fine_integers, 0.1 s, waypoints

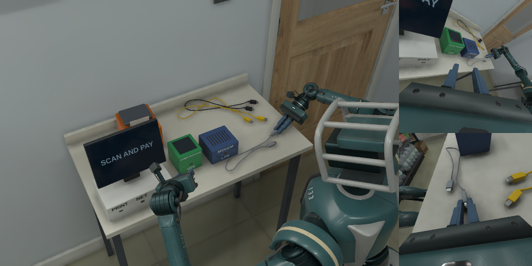R 446 -356 17, 20 80 -56, 97 -24 1, 10. L 477 194 206, 36 -81 -45, -70 -56 45, 32. Base. Camera -106 821 1182, 47 -56 -68, -78 -63 -2
44614,-35596,1708,-18607,-14564,-9901,979,47743,19420,20644,20614,-6680,8919,3213,0,0,0

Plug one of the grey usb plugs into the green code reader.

44612,-35605,1752,-18607,-14559,-9906,0,47746,19419,20644,20620,-6679,8991,3213,35,61,0
